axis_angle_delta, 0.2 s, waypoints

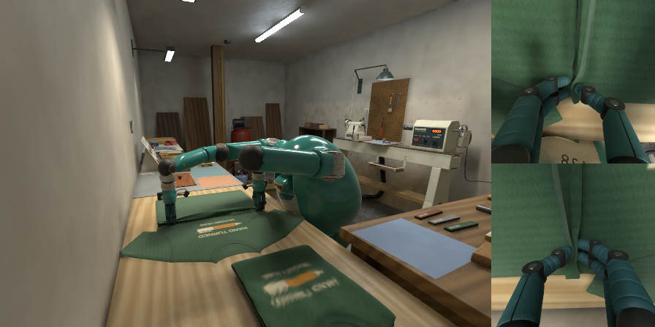R 669 -42 19, 1 0 -100, 1 100 0, 5, tips 0 -9 146, 12 13 147, -12 12 147. L 263 -38 19, 0 -1 -100, 0 -100 1, 4, tips 0 9 146, 12 -12 147, -12 -11 147. Base. Camera 712 940 474, -36 -91 -21, -93 37 0

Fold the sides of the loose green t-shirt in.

right position: 0.0 -0.1 -0.4; rotation: -0.47 0.87 0.12 0.3; gripper: 0.0; thumb: 0.0 0.1 -0.1; index: 0.0 -0.5 0.0; middle: 0.0 -0.5 0.0
left position: 0.0 -0.1 -0.2; rotation: -0.34 0.90 -0.29 0.1; gripper: 0.0; thumb: 0.0 -0.1 -0.1; index: 0.0 0.6 -0.1; middle: 0.0 0.5 -0.1
